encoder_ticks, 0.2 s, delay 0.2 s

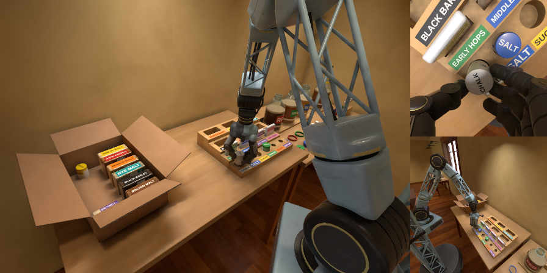R joints 31 29 -26 125 23 29 93, 370 -425 87, 0 -3 -100, -98 -21 1, 27, tips 0 -26 175, 30 24 178, 0 25 177, -30 19 177. Torso joints 504. Base. Camera 231 338 667, 32 -78 -54, -91 -40 5
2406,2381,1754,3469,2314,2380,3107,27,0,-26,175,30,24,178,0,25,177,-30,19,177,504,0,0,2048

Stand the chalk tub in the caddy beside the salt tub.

2416,2396,1768,3476,2329,2357,3095,13,0,-21,174,30,19,176,0,21,177,-30,19,177,504,0,0,2048
